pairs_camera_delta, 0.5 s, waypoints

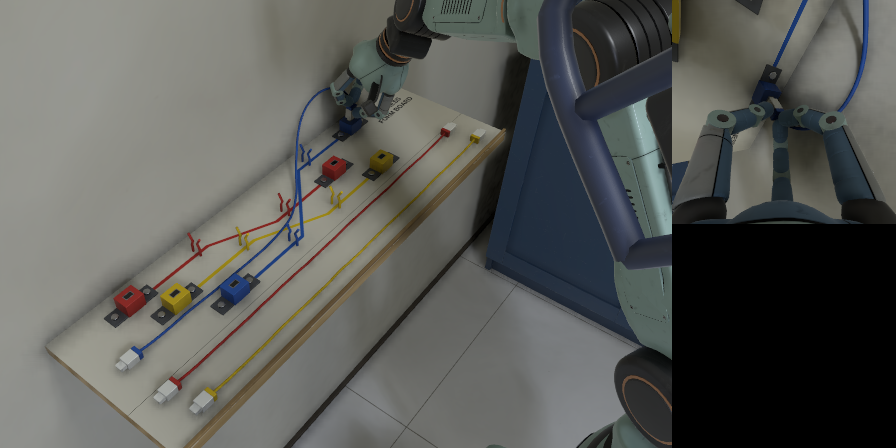R 23 -207 1161, -41 34 85, -64 -77 0, 7, tips 0 -23 147, 6 -1 138, -7 -1 138. Base. Camera 728, 0 -71 -70

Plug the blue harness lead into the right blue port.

position x=+0 y=+14 z=+14 rotation rx=-0.4 ry=+0.1 rz=-0.2 grip=+7 thumb thumb_x=+0 thumb_y=+0 thumb_z=+0 index index_x=-16 index_y=-5 index_z=-13 middle middle_x=+17 middle_y=-5 middle_z=-13 | base forward=+0 left=+0 turn_left=+0.0
